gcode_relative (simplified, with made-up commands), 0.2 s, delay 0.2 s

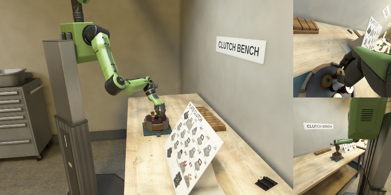R 273 -450 112, 0 -3 -100, -16 -99 2, 15, tips 14 31 124, 24 63 125, 6 60 124, -10 43 56. Base. Camera -659 -1279 646, 67 67 -32, 70 -71 -5

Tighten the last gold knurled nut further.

G91 G1 X0.0 Y0.0 Z0.0 A0.0 B0.0 C0.0 S19.3
M100 (thumb) -3.3 -10.5 2.0
M100 (index) 0.7 6.6 1.1
M100 (middle) -0.7 5.5 1.4
